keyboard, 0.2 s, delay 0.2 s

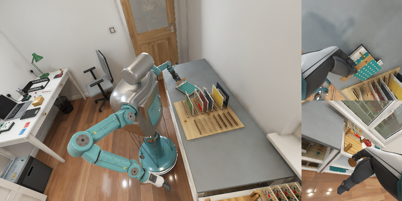R -136 913 266, 0 100 0, 93 0 -38, 96, tips 15 -12 123, 21 106 124, 4 106 125. L 126 998 1318, 54 16 -82, 11 -99 -12, 0, tips 14 -40 125, 21 -55 126, 4 -56 125. Base. Camera 1076, -14 68 72, 98 20 0

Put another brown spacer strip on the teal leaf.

L> f1
